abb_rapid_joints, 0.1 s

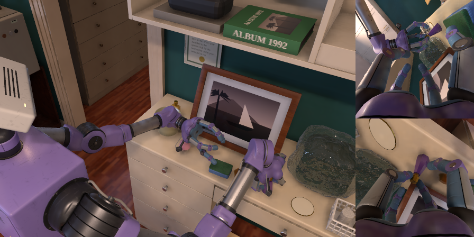R joints 29 23 87 49 -105 -44, 735 -463 953, 48 -13 -87, 26 96 0, 18, tips 0 -20 179, 57 0 179, 0 17 179, -57 0 178. L joints 52 -17 29 106 -92 -65, 707 -219 1021, -3 -100 -4, -10 5 -99, 119, tips 0 109 179, 29 0 179, 0 -29 179, -29 0 179. Camera -156 -621 1937, 63 45 -64, 59 -81 1
T_ROB_R: MoveAbsJ [29.4,23.4,86.7,49.3,-105.4,-44.3], vmax, fine, tool0;
T_ROB_R: g_MoveTo 17.6;
T_ROB_R: Set_thumb [0.0,-20.4,179.1];
T_ROB_R: Set_index [57.0,-0.3,178.9];
T_ROB_R: Set_middle [0.0,16.7,179.1];
T_ROB_R: Set_ring [-57.0,0.2,178.5];
T_ROB_L: MoveAbsJ [51.7,-16.6,29.0,106.3,-92.0,-64.6], vmax, fine, tool0;
T_ROB_L: g_MoveTo 118.9;
T_ROB_L: Set_thumb [0.0,109.2,179.4];
T_ROB_L: Set_index [29.3,0.0,178.8];
T_ROB_L: Set_middle [0.0,-29.3,178.8];
T_ROB_L: Set_ring [-29.3,-0.1,178.8];

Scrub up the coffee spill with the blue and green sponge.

T_ROB_R: MoveAbsJ [29.5,23.4,86.7,49.3,-105.5,-44.3], vmax, fine, tool0;
T_ROB_R: g_MoveTo 3.0;
T_ROB_R: Set_thumb [0.0,-16.0,176.9];
T_ROB_R: Set_index [57.7,-0.3,178.6];
T_ROB_R: Set_middle [0.1,9.3,175.6];
T_ROB_R: Set_ring [-57.4,0.2,178.6];
T_ROB_L: MoveAbsJ [52.4,-16.8,27.2,104.7,-91.1,-65.9], vmax, fine, tool0;
T_ROB_L: g_MoveTo 124.6;
T_ROB_L: Set_thumb [0.0,115.2,177.4];
T_ROB_L: Set_index [29.5,0.0,178.9];
T_ROB_L: Set_middle [0.0,-29.5,178.9];
T_ROB_L: Set_ring [-29.5,0.0,178.9];
